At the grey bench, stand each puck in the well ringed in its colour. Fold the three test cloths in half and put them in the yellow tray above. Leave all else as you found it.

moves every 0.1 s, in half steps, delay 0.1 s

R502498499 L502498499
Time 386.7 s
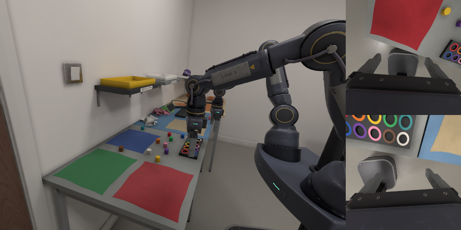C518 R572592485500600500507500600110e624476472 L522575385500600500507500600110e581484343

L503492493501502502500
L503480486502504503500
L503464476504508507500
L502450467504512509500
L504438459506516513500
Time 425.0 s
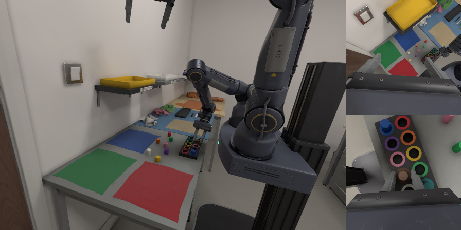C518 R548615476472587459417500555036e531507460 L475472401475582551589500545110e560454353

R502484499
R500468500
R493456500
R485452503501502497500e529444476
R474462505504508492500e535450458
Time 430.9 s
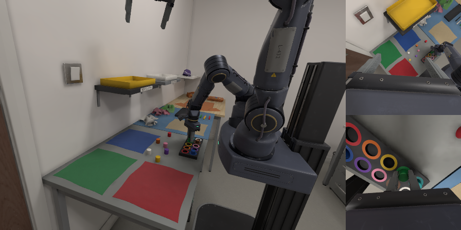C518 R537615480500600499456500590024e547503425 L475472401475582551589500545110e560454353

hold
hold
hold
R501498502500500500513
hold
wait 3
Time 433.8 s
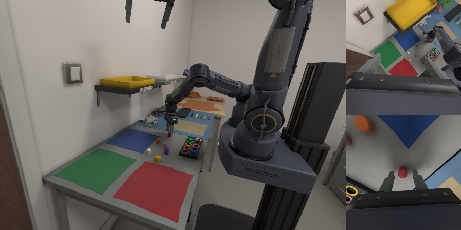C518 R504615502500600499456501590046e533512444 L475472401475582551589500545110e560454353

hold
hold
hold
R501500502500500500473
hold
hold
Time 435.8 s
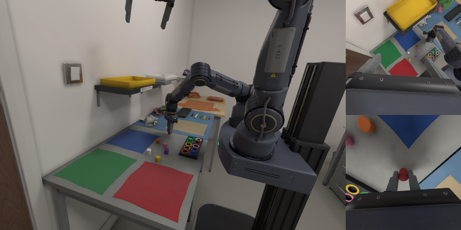C518 R504611502499600500456500590024e534510444 L475472401475582551589500545110e560454353

R526462442
R533478423
R537490415
R538498412
R540500411
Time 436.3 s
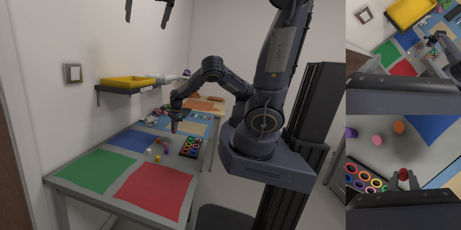C518 R511604484499600500456499590024e543503429 L475472401475582551589500545110e560454353

R538500412
R539500414
R540500411e566500440
R538500412
R535504419
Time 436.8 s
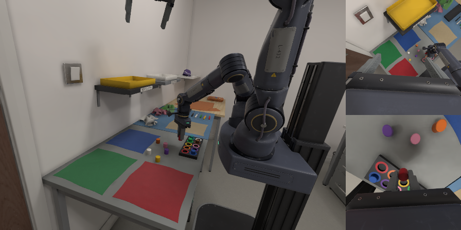C518 R521604461499600500456499590024e559500413 L475472401475582551589500545110e560454353

R531510431
R522524454
R513532472
R507530488
R502522496
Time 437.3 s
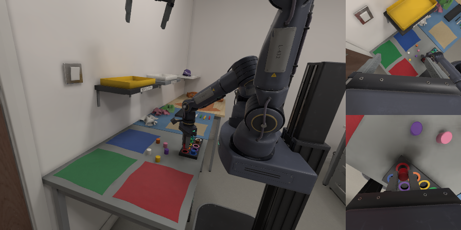C518 R527610448499600500456499590024e570502404 L475472401475582551589500545110e560454353

R503510501500500500500
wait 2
R501500502
hold
R501502502
R503504501
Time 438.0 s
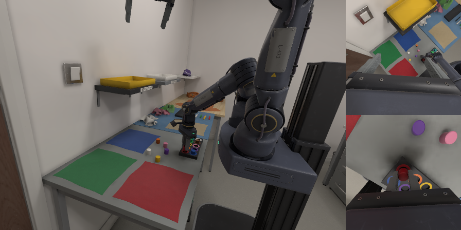C518 R527612448500600500456499590024e569504404 L475472401475582551589500545110e560454353

R504510502499500498500e493510500
R502512503e493514497
R501512502
R503510501
R503508501
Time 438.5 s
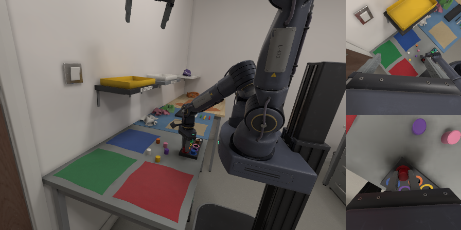C518 R527614448501600500456500590024e568506404 L475472401475582551589500545110e560454353

R503504501
R501502502
hold
hold
R501500502500500500513
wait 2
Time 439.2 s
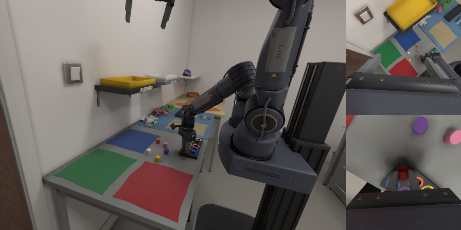C518 R527616448501600500456501590024e567507404 L475472401475582551589500545110e560454353

hold
hold
hold
hold
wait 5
R503486501
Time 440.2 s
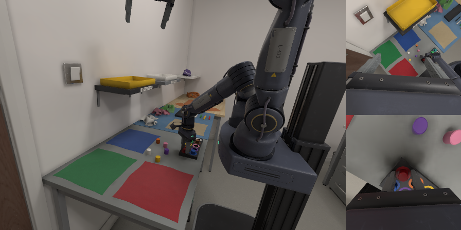C518 R527616448501600500456500590037e567507404 L475472401475582551589500545110e560454353

R503474501
R503460501
R503452501501500502500
R503442501
R503438501e531468499
